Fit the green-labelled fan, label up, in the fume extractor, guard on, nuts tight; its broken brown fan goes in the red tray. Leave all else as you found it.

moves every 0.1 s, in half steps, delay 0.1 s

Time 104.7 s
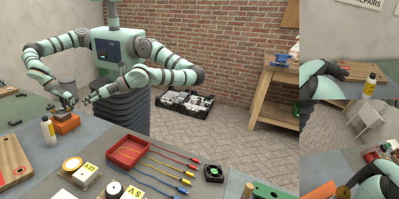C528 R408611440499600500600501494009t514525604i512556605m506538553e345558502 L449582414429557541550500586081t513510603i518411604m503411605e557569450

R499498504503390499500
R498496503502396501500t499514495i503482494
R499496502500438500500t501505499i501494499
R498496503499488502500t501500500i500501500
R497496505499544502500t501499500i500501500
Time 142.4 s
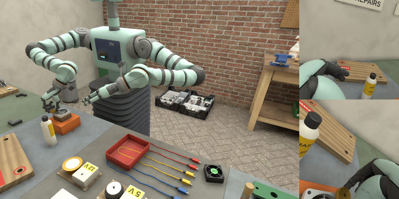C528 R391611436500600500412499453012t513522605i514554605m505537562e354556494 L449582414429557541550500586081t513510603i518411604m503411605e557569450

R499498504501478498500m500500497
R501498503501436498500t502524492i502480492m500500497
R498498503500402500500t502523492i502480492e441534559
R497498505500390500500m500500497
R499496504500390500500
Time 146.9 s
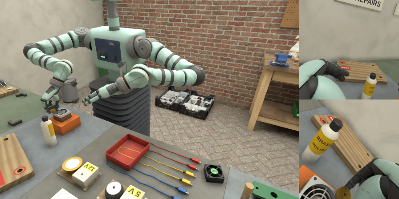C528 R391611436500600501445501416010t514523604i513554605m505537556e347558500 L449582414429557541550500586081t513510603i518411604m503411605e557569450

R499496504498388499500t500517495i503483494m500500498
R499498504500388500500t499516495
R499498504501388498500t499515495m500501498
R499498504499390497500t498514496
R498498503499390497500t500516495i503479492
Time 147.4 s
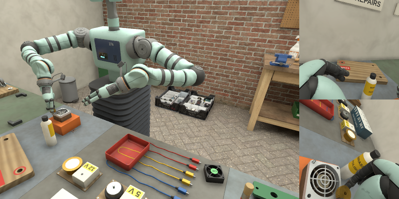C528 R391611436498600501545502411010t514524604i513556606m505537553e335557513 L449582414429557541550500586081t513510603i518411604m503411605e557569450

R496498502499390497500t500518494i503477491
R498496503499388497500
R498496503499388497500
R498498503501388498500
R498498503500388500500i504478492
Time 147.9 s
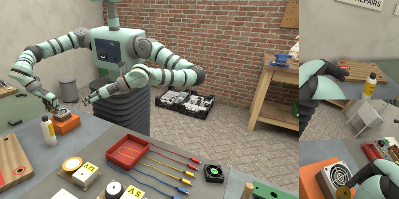C528 R391611436500600500600500494009t514525604i513556605m505538553e343562505 L449582414429557541550500586081t513510603i518411604m503411605e557569450

R498496503500390500500
R498496503500408500500t501510497i502487496e591492440
R497496505502452501500t502502500i499497499
R497496505501504503500t502499500i498501500
R497498505501558503500t501499500i499501500
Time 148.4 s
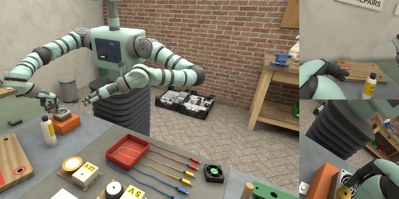C528 R391611436501600500579499562011t512524604i514557606m505538553e362561490 L450582414429557541550500586081t513510603i518411604m503411605e557569450

R497498505499594502500t501498500i498501500
R498496503499608502500t501498500i499502500
R501496503498612499500t500496500i499503499
R501496503498614499500
R501496503498614499500t500498500
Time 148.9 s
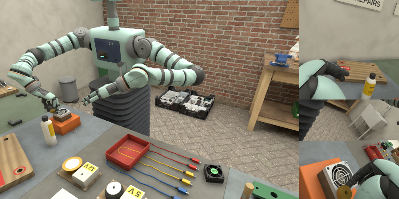C528 R391611436498600500597502478016t513521604i512561606m505538553e345565504 L449582414429557541550500586081t513510603i518411604m503411605e557569450

R501496503497612498500t500499500m500499503
R502496504497610498500t500499500m500500505
R504496505499608497500i500499500m500499506
R502496504499610497500t500499500m500500505e508506488
R500496500498612499500m500500504
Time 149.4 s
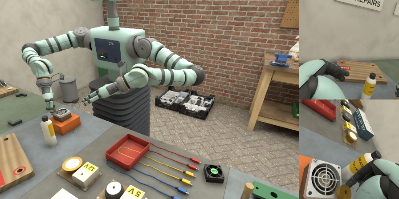C528 R391611436499600502530502405018t513519604i512561605m505537558e336560514 L449582414429557541550500586081t513510603i518411604m503411605e557569450

R500496500497612501500m500500503
R500494500497610501500
R501496503499610502500t500503500i500496500m500500502
R501496503501612503500t500504500m500500501
R501496503501594503500i500496500
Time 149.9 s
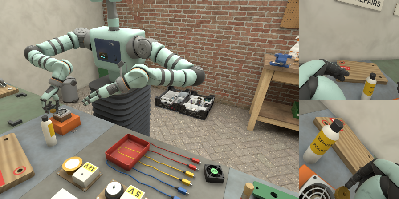C528 R391611436501600500432501427016t513520604i512559605m505536562e346561502 L449582414429557541550500586081t513510603i518411604m503411605e557569450

R499496504501550503500t500499500i500496500
hold
Rt501505499i501496499
Rt502514497i502489497m500500498
Rt501516496i502487496m500500497
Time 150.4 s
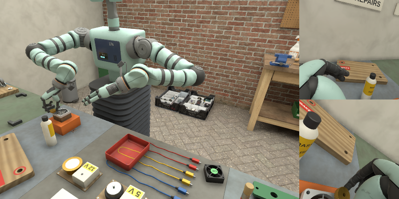C528 R391611436500600500412500452013t512520604i513555605m505536562e354557494 L449582414429557541550500586081t513510603i518411604m503411605e557569450

R501498503500498500500t501513497i501490497
R502498501501464498500t501513497i501489497m500500497
R499498502501418498500t502513497
R498498503498394499500t502515496i502486495m500500497e437532566
R498498503498390499500t503517495i503483494
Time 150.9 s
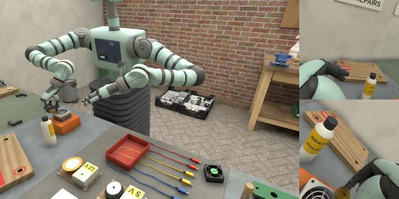C528 R391611436500600501437501422010t512523604i513554605m506537558e349561499 L449582414429557541550500586081t513510603i518411604m503411605e557569450

R501498503500390500500t502519494i503482493m500500497
R502498504500388500500t502521493i504480492
R502498504499388497500t501520493m500500498
R502498504499388497500m500501498
R501498506499390497500i502478491
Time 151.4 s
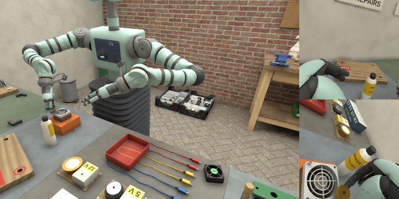C528 R391611436499600501536501407009t511525604i515555605m506537554e336562514 L449582414429557541550500586081t513510603i518411604m503411605e557569450

R499498504499390497500
R499498504499390497500t506517494i499479492
R500498507501388498500t508517494i497478491
R500498507501388498500
R499498504501388498500i502479492
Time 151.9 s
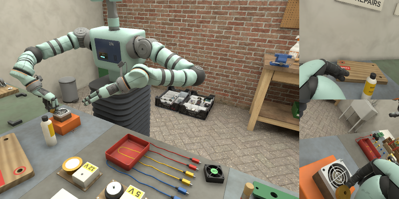C528 R391611435499600499599500484009t511525604i513556605m506538553e342564507 L450582414429557541550500587081t513510603i518411604m503411605e557569450

R498498506502390501500
R497496508502392501500t503515495i503482494
R497496508500428500500t501507498i501492498
R496496507499476502500t500499500i500501500
R496496507501532503500
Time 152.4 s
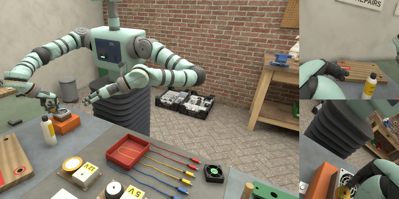C528 R391611435501600500578499562010t513524604i512556605m506538553e361561490 L450582414429557541550500586081t513510603i518411604m503411605e557569450

R496498507502580501500t500499500i500501500
R497498505500602500500t500498500i500501500
R498496503500610500500t500497500i500502500
R501496503500612500500i500502500e430502569
R502498501498612499500
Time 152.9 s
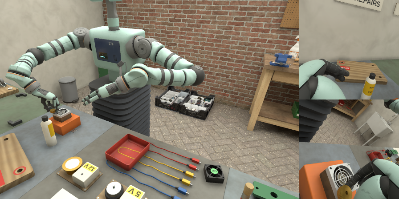C528 R390611436499600500599501488015t512521604i512561605m506538553e346564503 L449582415429558541550500586081t513510603i518411604m503411605e557569450

R501498503498612499500
R499496504499612497500t500498500i500499500m500500501
R502496504499610497500m500499505
R502496504498610499500m500499506
R502496501498610499500t501499501m500499506
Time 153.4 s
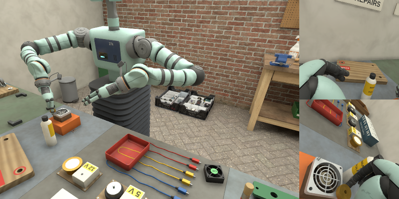C528 R391611436499600502540502408017t512519604i512560605m506537556e335558514 L449582414429557541550500586081t513510603i518411604m503411605e557569450

R500496500497612501500m500500504
R500496500497612501500
R500496500499612502500t500502500i500498500m500500502
R499496502501610503500t500506500i501495500
R501496503501608503500i501495500
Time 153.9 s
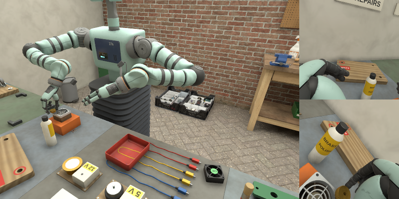C528 R391611436501600500440501420016t513519605i512560605m506536561e344558503 L449582414429557541550500586081t513510603i518411604m503411605e557569450

R501496503501574503500t500505500i500495500
R499496502501530503500t501505499i500496499
R498496503t502513496i502488496m500500498
Rt503518494i503484494m500500497
R498496503500496500500t502510497i501493498
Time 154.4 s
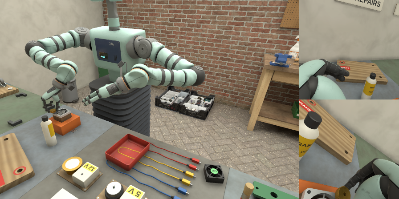C528 R391611436500600500412500452011t512522605i513554605m506536561e354553493 L449582414429557541550500586081t513510603i518411604m503411605e557569450

R499496502500462500500t502511497i500493498m500500497
R500496500501420498500t503513496i501491497m500500497
R498498503501396498500t502514496i502488496
R498496503498390499500t502516495i502486495m500500497
R501496503498390499500t502518494i503484494e447506561
